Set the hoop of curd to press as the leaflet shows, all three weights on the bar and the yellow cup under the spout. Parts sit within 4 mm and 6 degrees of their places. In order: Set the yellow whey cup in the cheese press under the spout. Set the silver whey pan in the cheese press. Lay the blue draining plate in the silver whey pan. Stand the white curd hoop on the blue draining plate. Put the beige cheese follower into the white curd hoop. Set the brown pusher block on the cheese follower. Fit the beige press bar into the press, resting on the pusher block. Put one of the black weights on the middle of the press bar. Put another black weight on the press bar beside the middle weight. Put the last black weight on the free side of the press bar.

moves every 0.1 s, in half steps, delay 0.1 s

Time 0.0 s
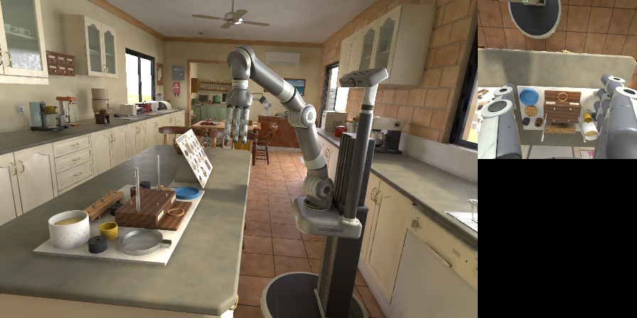C514 R500539512500600500492500400152t500408676i530590678m500590678r470590678e572522556

hold
R500496500
R500490500e500490500
R500482500e502478501
R502470501e502468501
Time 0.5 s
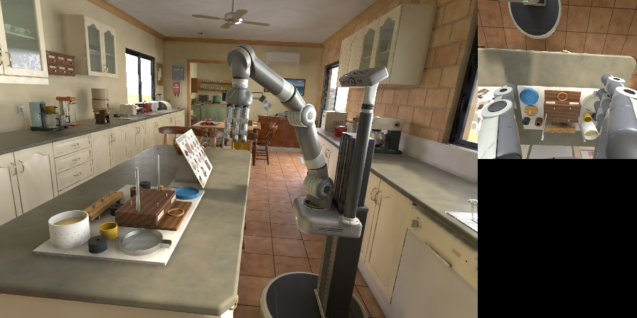C514 R500538512500600500492500400152t500408676i530590678m500590678r470590678e572521556

R500462500e500462500
R500454500e497460497
R500448500e492462494
R499450502e494462495
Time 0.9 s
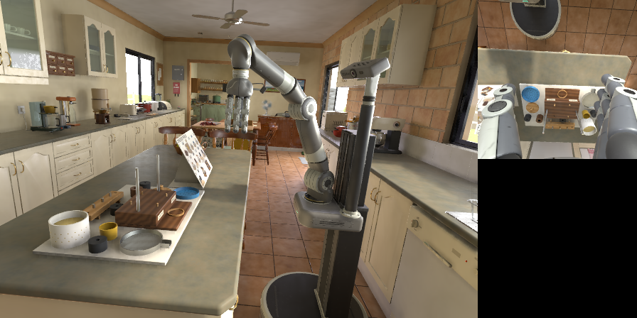C514 R500529512500600500492500400152t500408676i530590678m500590678r470590678e572513556

R500454500e496460499
R500458500e498460499
R500460500e498460499
R500462500e502460501
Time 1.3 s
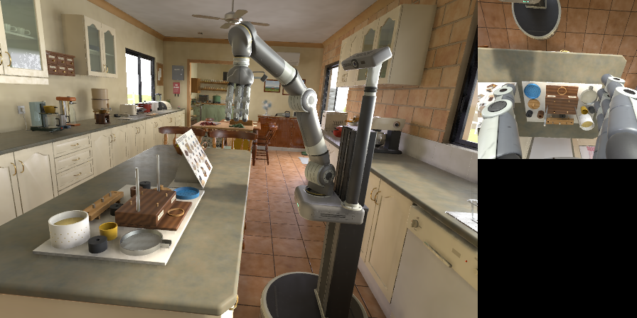C514 R500519512500600500492500400152t500408676i530590678m500590678r470590678e571505555

R500460500e500460500
R500460500e500460500
R500458500e500460500
R500460500e502458501
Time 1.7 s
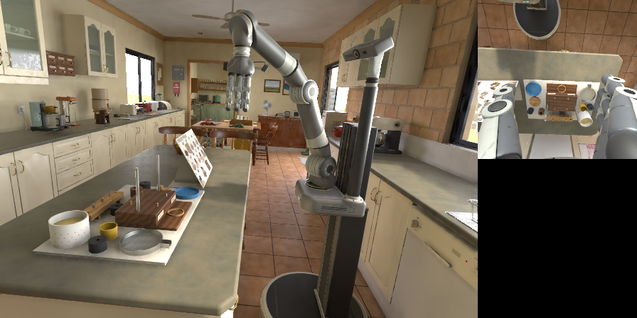C514 R500510512500600500492500400152t500408676i530590678m500590678r470590678e571496555

R500458500e500458500
R499456502e500458500
R499458502e500458500
R500458500e500458500
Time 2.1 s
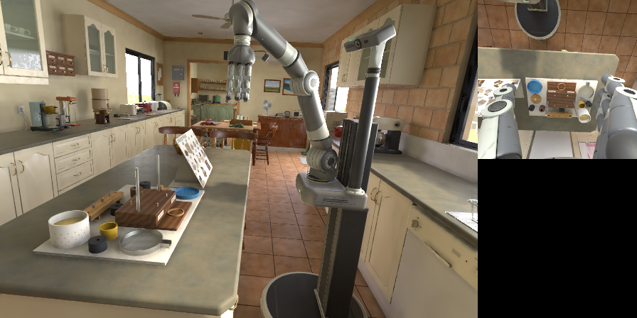C514 R500500512500600500492500400152t500408676i530590678m500590678r470590678e571486555

R502458501e502458501
R502460501e502458501
R500460500e500460500
R500460500e500460500
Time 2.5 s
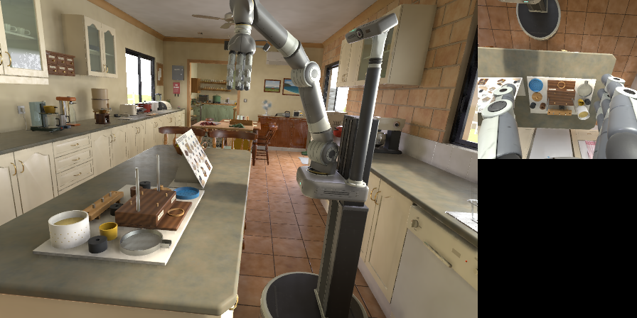C514 R500491512500600500492500400152t500408676i530590678m500590678r470590678e571477555

R500460500e500460500
R500460500e500460500
R500462500e502458501
R500468500e506456505
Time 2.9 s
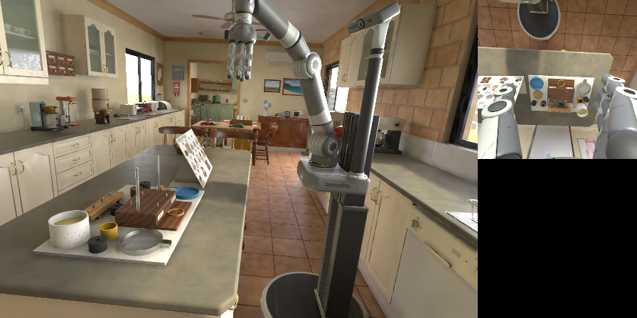C514 R500483512500600500492500400152t500408676i530590678m500590678r470590678e571468555

R500476500e508460506
R499484502e505476504
hold
R500498500
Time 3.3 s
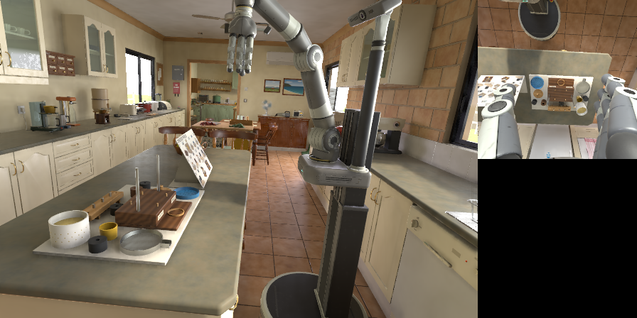C514 R500478512500600500492500400152t500408676i530590678m500590678r470590678e572460556

hold
R502498501
hold
B500500501
B500500504
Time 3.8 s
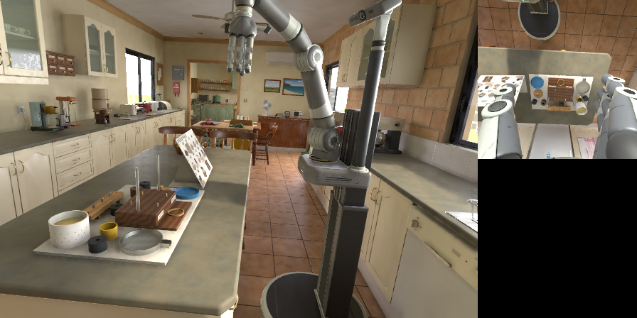C514 R500478512500600500492500400152t500408676i530590678m500590678r470590678e572460556

B500500511
B500500518
B500500525
R501500498 B500500532
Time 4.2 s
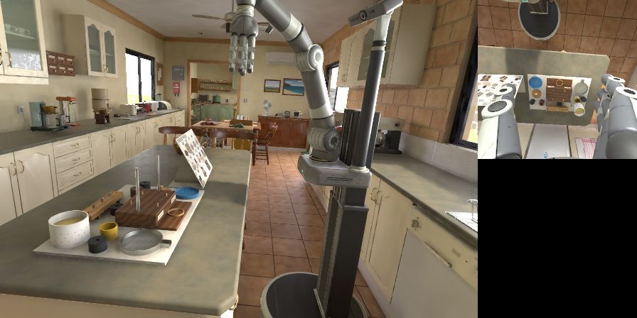C514 R502478509500600500495500400152t500408676i530590678m500590678r470590678e573460555

B500500538
B500500544
B500500549
B500500555
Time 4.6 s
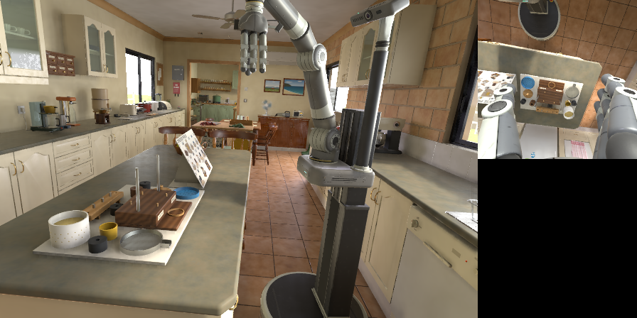C514 R510478495500600500506500400152t500408676i530590678m500590678r470590678e575460549

R501498498 B500500560
B500500565
B500500569
R502500501 B500500572
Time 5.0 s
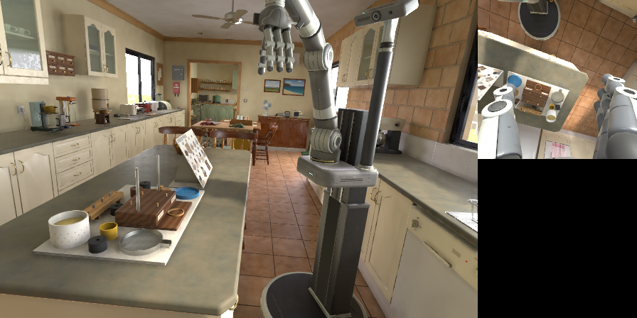C514 R526478476500600500524500403152t500408676i530590678m500590678r470590678e580460541

R502500501 B500500575
B500500578
B500500581
B500500582
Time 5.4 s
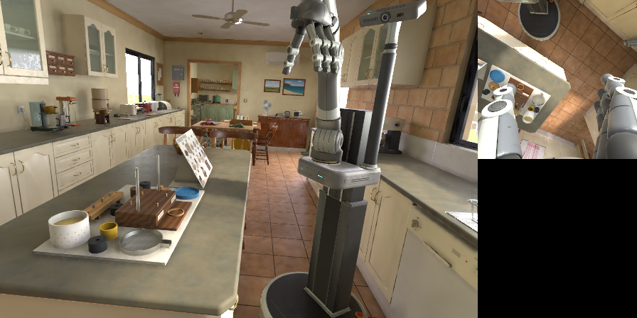C514 R551478457500600500546500411152t500408676i530590678m500590678r470590678e589460532

B500500583
B500500583
B500500583
B500500583
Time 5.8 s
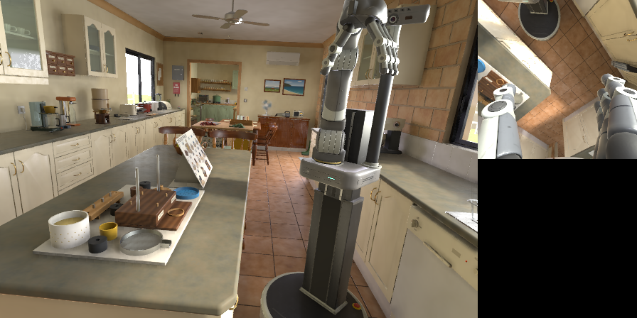C514 R582478442500600500567500426152t500408676i530590678m500590678r470590678e600460525

B500500581
B500500579
B500500577
B500500574
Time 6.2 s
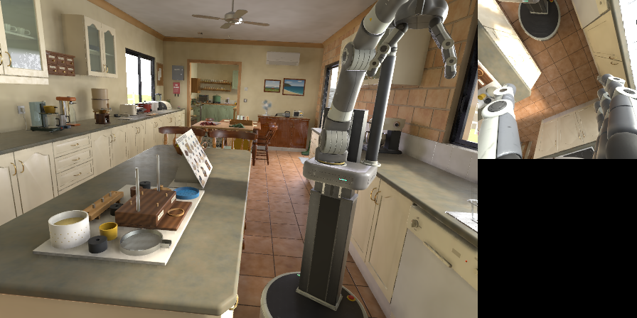C514 R616478436500600500583500445152t500408676i530590678m500590678r470590678e613460521

B500500570
B500500567
B500500562
B500500557
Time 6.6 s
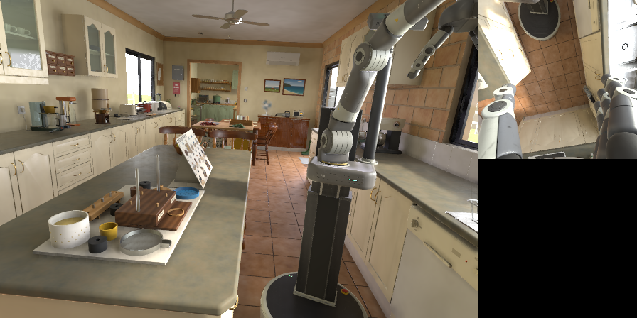C514 R646478438500600500593500464152t500408676i530590678m500590678r470590678e624460520

B500500552
B500500547
B500500541
B500500534
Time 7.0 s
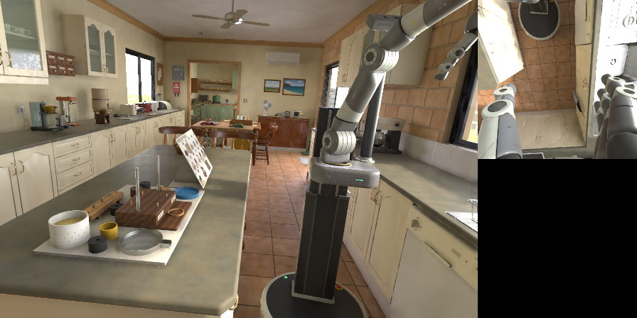C514 R667478444500600500598500480152t500408676i530590678m500590678r470590678e633460521

R497500500 B500500528
R496500499 B500500521
B500500514
B500500507
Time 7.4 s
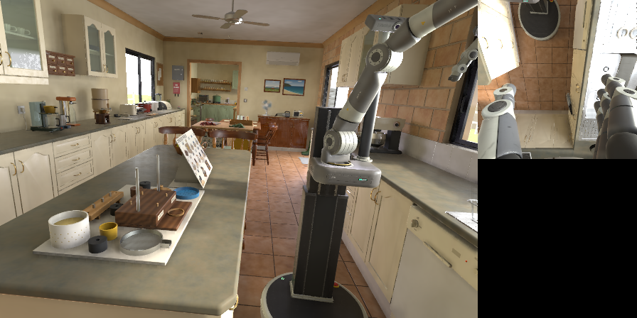C514 R678478448500600500599500489152t500408676i530590678m500590678r470590678e637460522

R498500499 B501500500
B504500491
B509500481
B514500471
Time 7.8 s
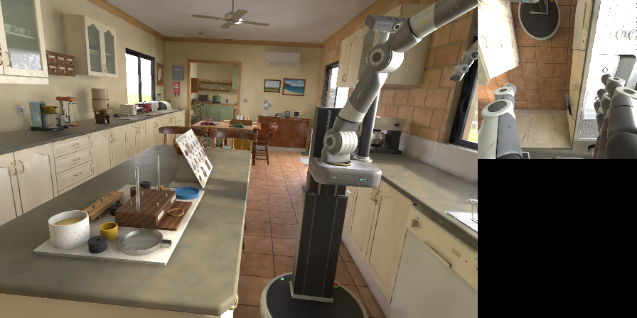C514 R679478448500600500599500489152t500408676i530590678m500590678r470590678e637460521

R495500496 B519499462
B524499454
B527499447
B530498440
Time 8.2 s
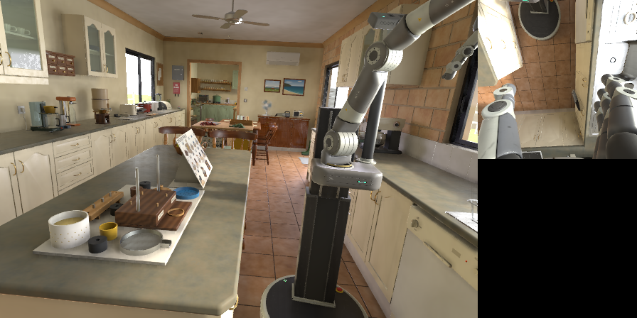C514 R663478434500600500598500478152t500408676i530590678m500590678r470590678e630460512

R498500499 B533498433
R496500499 B536498430
B538497425
B540497422
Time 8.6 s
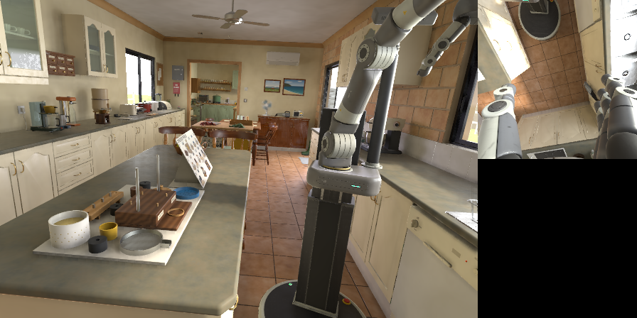C514 R632478415500600500591500459152t500408676i530590678m500590678r470590678e615460498

B540497422
B540497421
B540497422
B539497424
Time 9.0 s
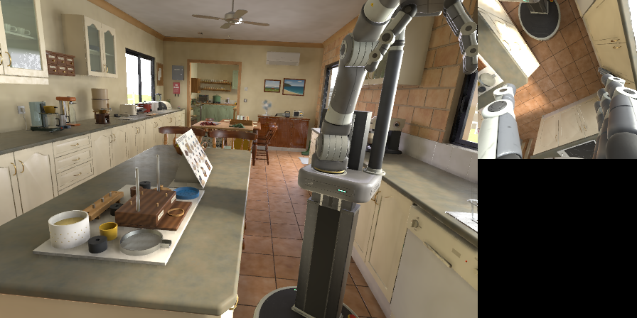C514 R589478400500600500578500438152t500408676i530590678m500590678r470590678e593460484

B537497427
B534497432
B532498438
B529498445
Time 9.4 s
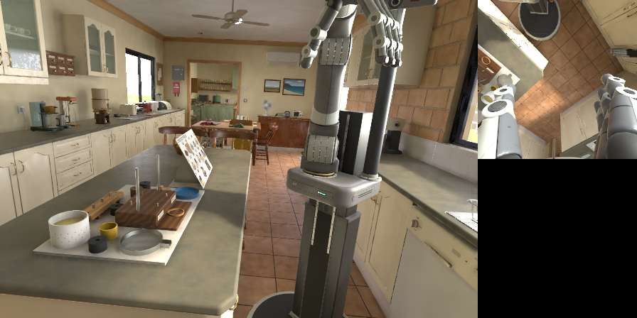C514 R547478396500600500562500422152t500408676i530590678m500590678r470590678e570460477

B525498452
B521499459
B516499469
R506498500 B511499477
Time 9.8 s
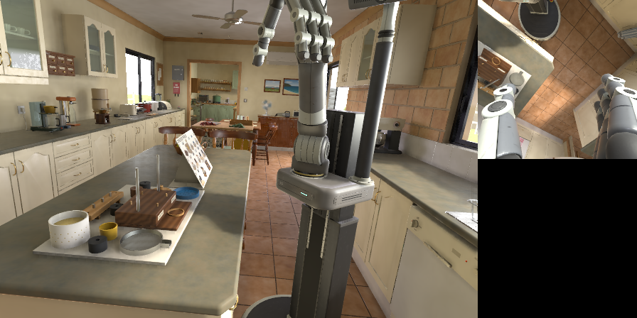C514 R519478398500600500550500413152t500408676i530590678m500590678r470590678e554460475

B507499485
hold
hold
R503500500
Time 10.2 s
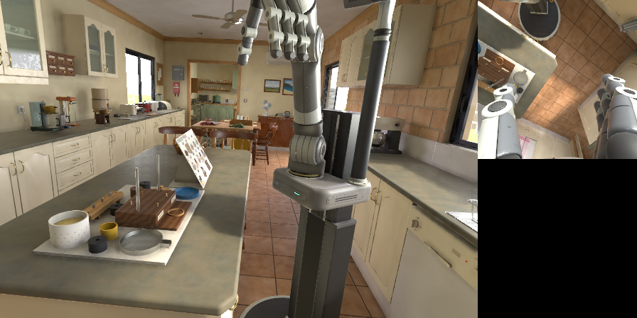C514 R511478400500600500546500411152t500408676i530590678m500590678r470590678e549460475

hold
hold
hold
hold
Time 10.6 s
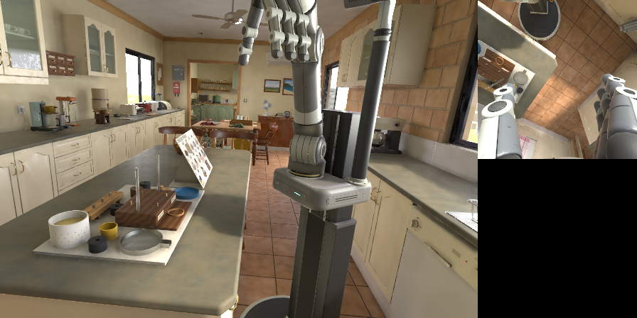C514 R511478400500600500546500411152t500408676i530590678m500590678r470590678e549460475

hold
B500500500
Ri500504499r500504499
Ri500514494r500514494
Ri500522488r500522488
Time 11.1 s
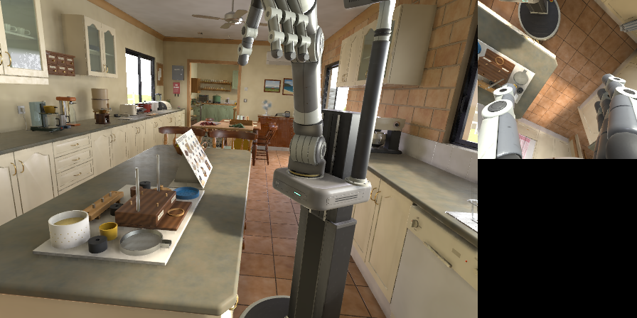C514 R511478400500600500546500411152t500408676i530593677m500590678r470593677e549460475

Ri500520488r500522487
Ri500516489r500516489
Ri500515489r500513490
Ri500511491r500506495
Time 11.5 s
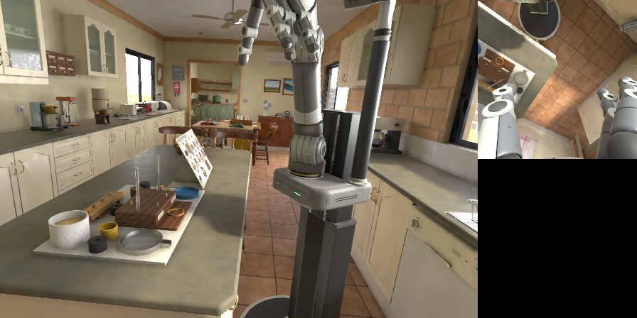C514 R511478400500600500546500411152t500407676i530616664m500590678r470617664e549460475

Rr500505496
Rr500505496
R493508505500502500500
R482520509500506500500t500502500m500499500r500503497
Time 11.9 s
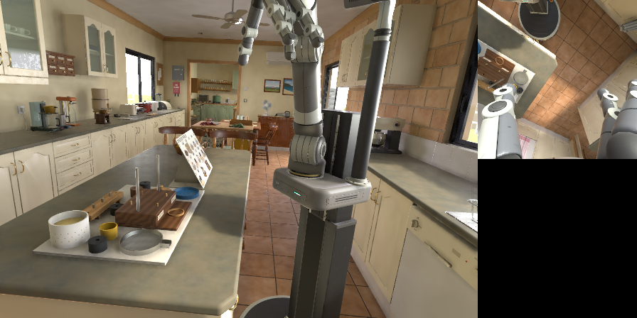C514 R511478400500600500545500411152t500407676i530625657m500590678r470622659e549460475

R466536518501518498500t500510500m500490500
R451550527500532497500t500512500m500488500
R440562531500540497500t500511499m500489499
R435566534500546497500t500509499m500490499
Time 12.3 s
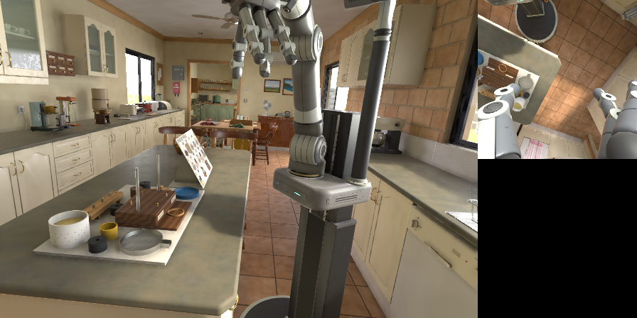C514 R502488404502600500529500404139t500418677i530625657m500579679r470622660e549459480

R432570537500548497500t500507500m500489500
R432572537498548499500t500506500m500488500
R432570537498548499500t500506500m500488500
R432570537498548499500t500507500m500488500
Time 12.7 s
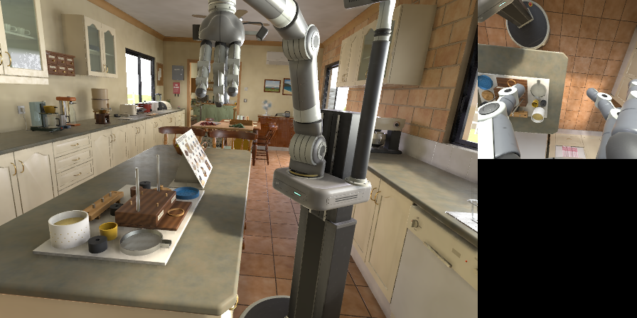C514 R487503412504600500492500400117t500426676i530625657m500566678r470621660e548458484

R431572536498548499500t500508500m500488500
R432570534498548499500t500508499m500488500
R433570535498548499500t500509499m500489500
R432572537498546499500t500509500m500495500
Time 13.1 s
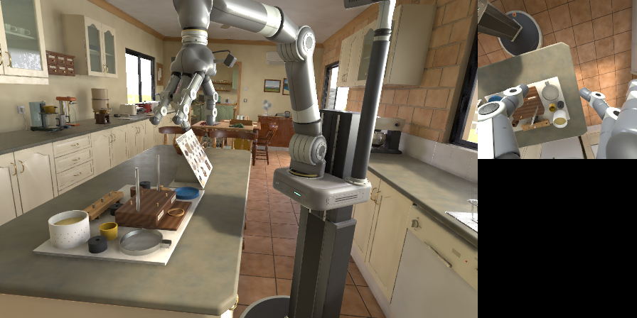C514 R472519419505600498456500410094t500434676i530625657m500552678r470621660e544459485

R432572537498546499500t500509500m500496500
R432572537498548499500t500510500
R432570537497548500500t500510500
R433570535497548500500t500504500
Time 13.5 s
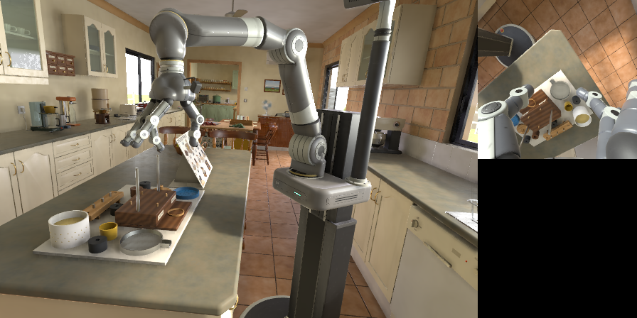C514 R457535427506600495427501432079t500444676i530625657m500547678r470621660e537461483

R433570535496548499500t500505500i500497503m500487499r500502498
R432572537497548500500t500504500i500500501m500499500r500503497
R432574537496548502500t500507499i500498502m500491499r500502498
R433572535496546502500t500503500i500501499m500506500r500505496
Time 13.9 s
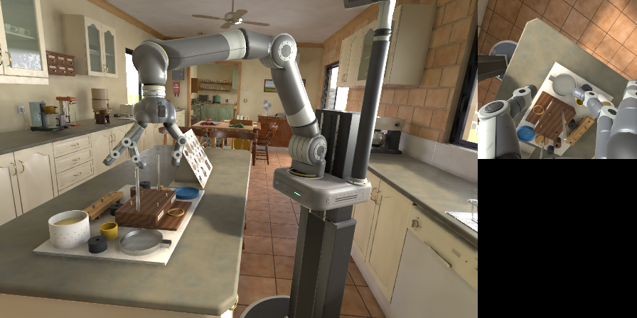C514 R442551435505599491407501464068t500450676i530624658m500541678r470621661e528466481

R433570535496546502500
R433570535496548502500
R433572535496548502500r500501499
R433572535497548503500
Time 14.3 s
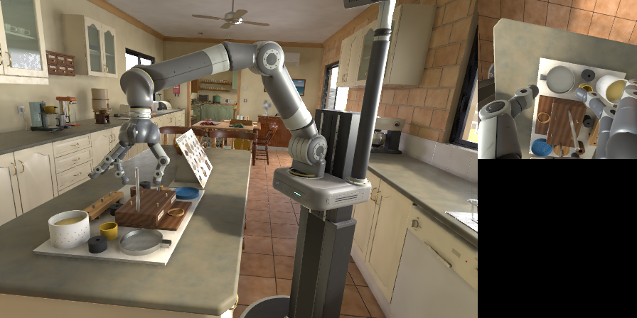C514 R427567442501599487400501500070t500452676i530623658m500545678r470625657e519472480

R433572535497548503500
R435572534497548503500
R435572534497548503500
R433572533497546503500
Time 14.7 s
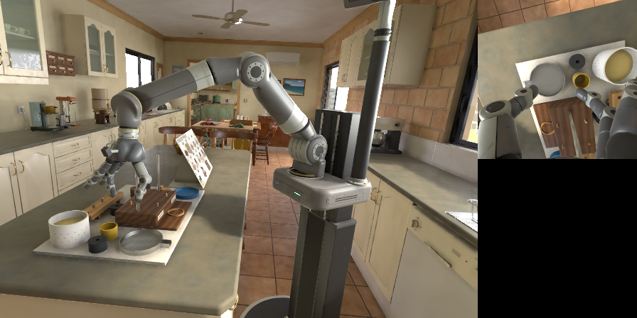C514 R412583450496599487407501537070t500452676i530623658m500546678r470625657e508481477

R433572533496546505500
R437572531496546505500
R450562525499536504500
R463550516499522504500
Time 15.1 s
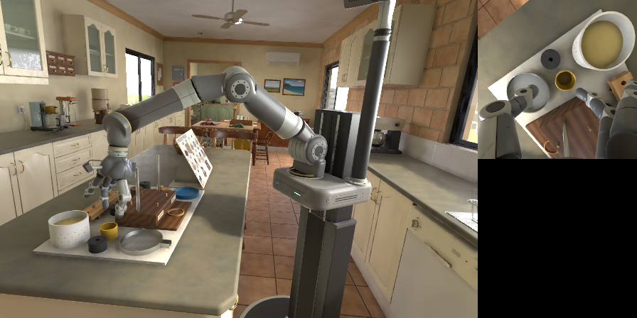C514 R398599457490599487426501567070t500452676i530623658m500546678r470625657e497494476

R478532508499512504500
R493516502
R500504500
hold
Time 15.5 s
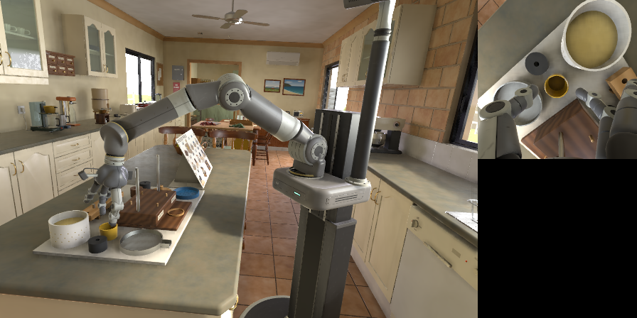C514 R394605459488598488431500573070t500452676i530623658m500546678r470625657e493500475

hold
hold
R500510500
R500524500
R500538500e489522488
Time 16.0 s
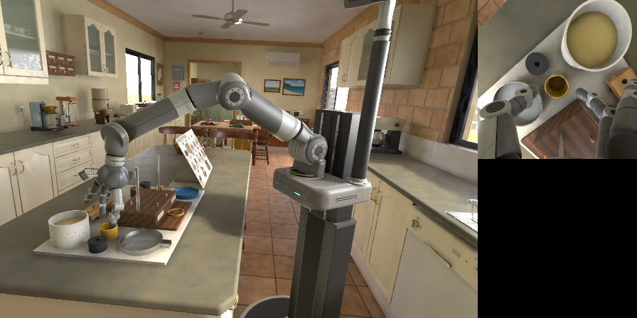C514 R394606459487598488431500572070t500452676i530623658m500546678r470625657e493500475

R500546500e491524489
R501542498e490520497
R500528500500500500500
R502514501
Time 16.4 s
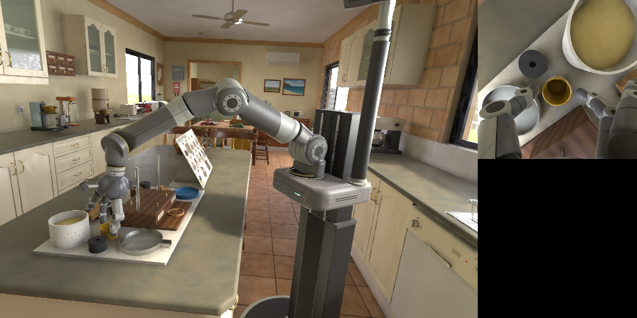C514 R394615459487598488431500572070t500452676i530623658m500546678r470625657e491504473

hold
hold
Rt500504500m500496500
Rt500512500m500488500
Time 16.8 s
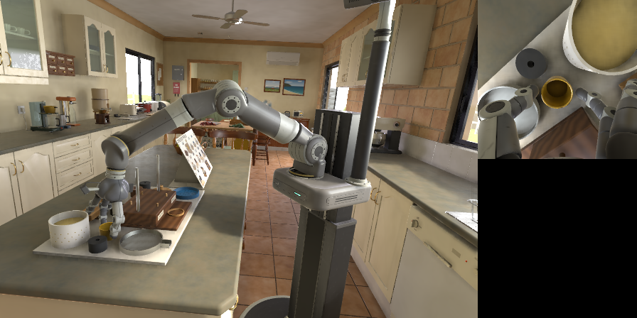C514 R394617459488598488431500572070t500452676i530623658m500546678r470625657e491505473

Rt500512500
Rt500512500m500488500
Rt500501500i500501499m500499500
Rt500504499i500499501m500492498r500496503
Rt500508497i500495504m500485496r500493506
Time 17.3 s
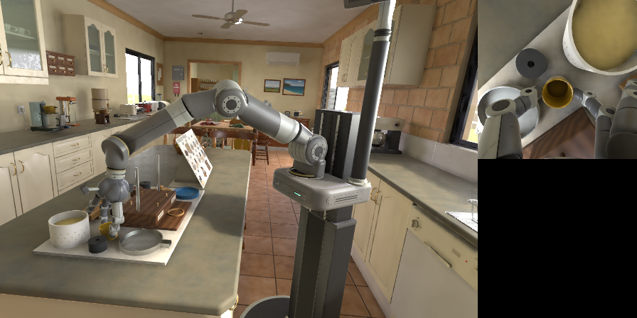C514 R394617459487598488431500572053t500461676i530623659m500537678r470625657e491505473

Rt500510497i500492507m500483496r500493506
Rt500513497i500491507m500481496r500492506
Ri500492506r500492506
Ri500492506r500492506
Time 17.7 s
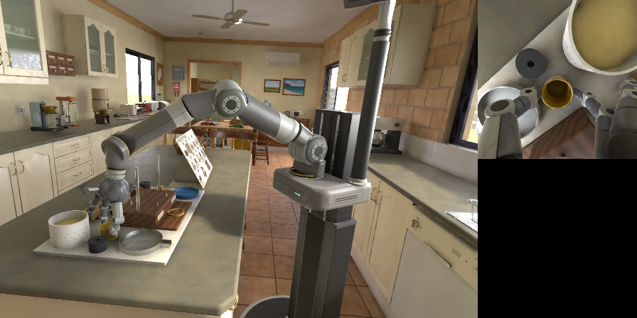C514 R394617459487598488431500572051t500462675i530616665m500536678r470617663e491505473

Ri500493505r500492505
Rr500492505
R500496500t500512498i500499501r500492505
R500484500r500492504
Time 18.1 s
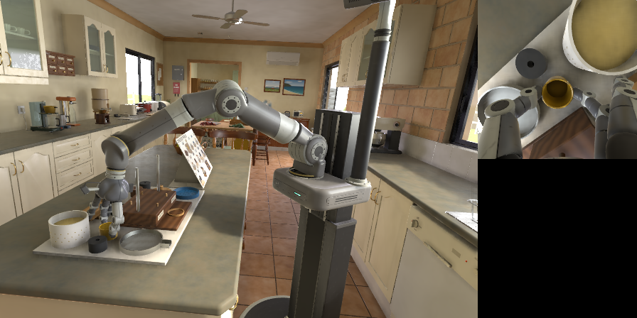C514 R394617459487598488431500572051t500462675i530608671m500536678r470607670e491505473

R500466500
R500440500500508500500
R501420498500514500500r500495502
R501404498500518500500
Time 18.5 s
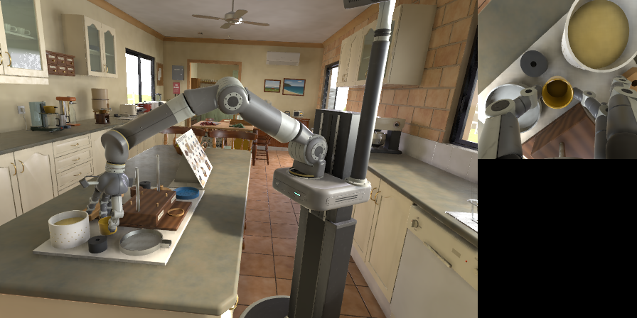C514 R394610459487598488433500574051t500462676i530607671m500536678r470599674e493501474

R502398501501522498500
R503396505501522498500
R508396506500522500500
R514398512500522500500
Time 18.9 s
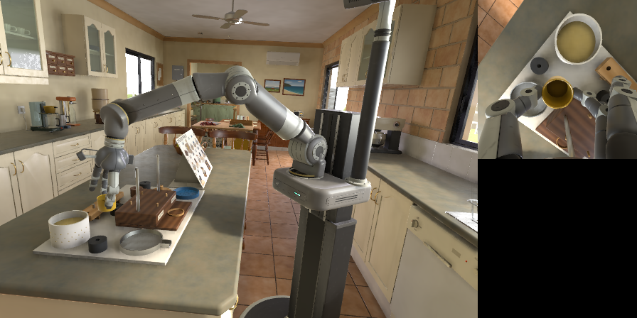C514 R394588459485598490445500583051t500462676i530607671m500536678r470595676e499493473

R520400517501522498500
R529406527501522498500
R538414535501522498500
R552426550501522498500
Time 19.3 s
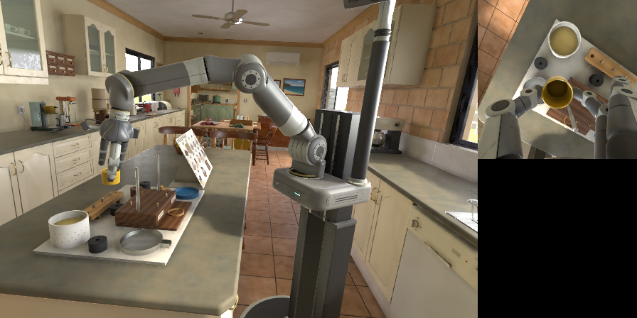C514 R398566463483598493460500592051t500462676i530607671m500536678r470595676e508483474

R560444559500522497500
R569468567500522497500
R574490570501522498500
R577508570501522498500
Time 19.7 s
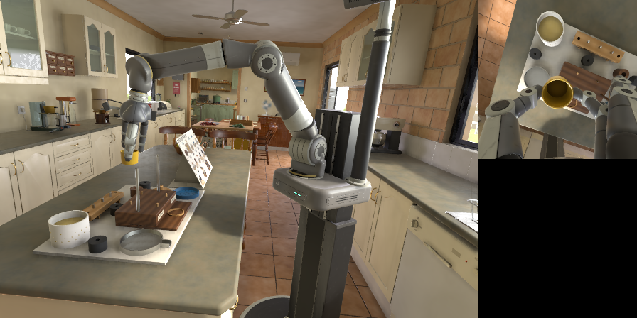C514 R411553476483598495476500597051t500462676i530607671m500536678r470595676e521471478

R575522569501524498500
R569536567501524498500
R565548563501522498500
R558564555501522498500
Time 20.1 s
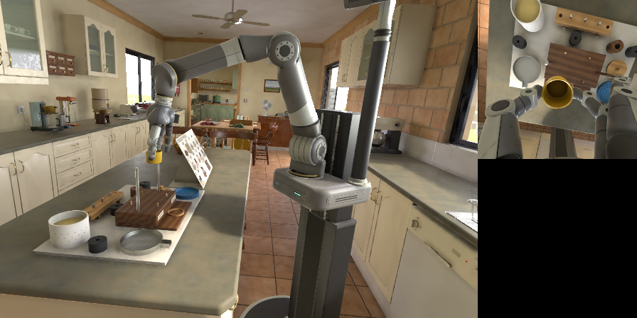C514 R427557491482598499494500600051t500462676i530607671m500536678r470595676e534462485

R552576547501522498500
R540586536501522498500
R529592527501522498500
R520596520501522498500
